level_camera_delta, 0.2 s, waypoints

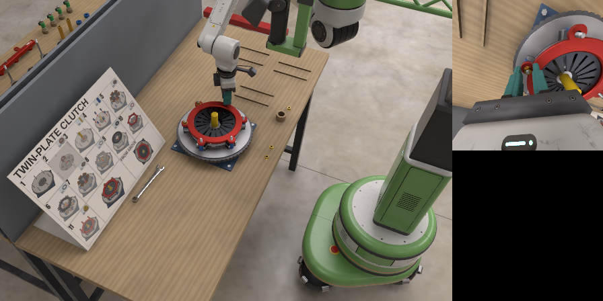R 4 1141 1141, 0 100 0, 13 0 -99, 23. Base. Camera 1250, 0 79 62, 100 0 0

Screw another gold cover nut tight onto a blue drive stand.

R500499500500453500477 B500500500
